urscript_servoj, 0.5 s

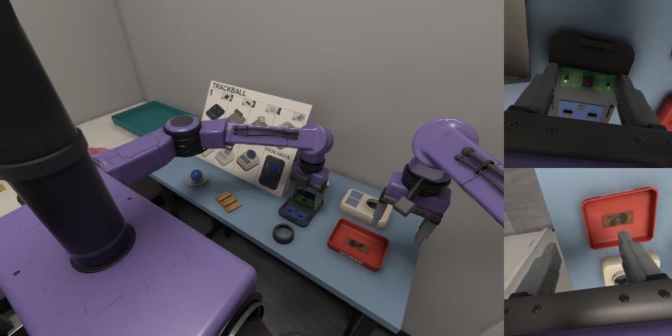R joints 127 68 66 112 -35 -117 82, 452 -306 931, 0 0 -100, 3 100 0, 72. L joints 92 0 88 64 -53 -108 -84, 531 -72 826, 0 0 -100, -6 -100 0, 72. Torso joints 617. Base. Camera 15 -242 1348, 65 46 -61, 57 -82 -2
servoj([2.2107, 1.1871, 1.1562, 1.9479, -0.6054, -2.0400, 1.4341]) # right
rq_move(59) # right
servoj([1.6015, -0.0006, 1.5337, 1.1227, -0.9237, -1.8863, -1.4725]) # left
rq_move(59) # left
set_torso([0.617])
set_base([0.000, 0.000, 0.0000])

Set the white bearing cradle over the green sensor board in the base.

servoj([2.0761, 0.8192, 1.1820, 1.6731, -0.6502, -1.8618, 1.4099]) # right
rq_move(100) # right
servoj([1.7323, 0.2246, 1.5647, 1.4398, -0.7649, -1.9853, -1.3258]) # left
set_base([0.000, 0.000, 0.0004])
